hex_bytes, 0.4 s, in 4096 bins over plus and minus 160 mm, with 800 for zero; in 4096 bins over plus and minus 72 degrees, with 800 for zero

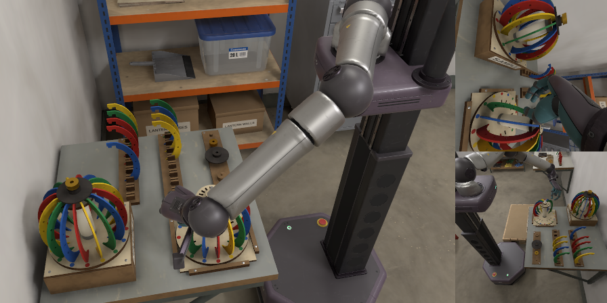R -90 817 662, 21 85 49, -88 -5 47, 17, tips 15 31 124, 24 62 125, 6 62 125, -10 39 62, -21 40 56. Base. Camera 991, 1 67 74, 100 -1 0

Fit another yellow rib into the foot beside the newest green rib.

50DA499A56FE77C52BD1480080080080080080080D7FC8008017FB8127FC802815800800800
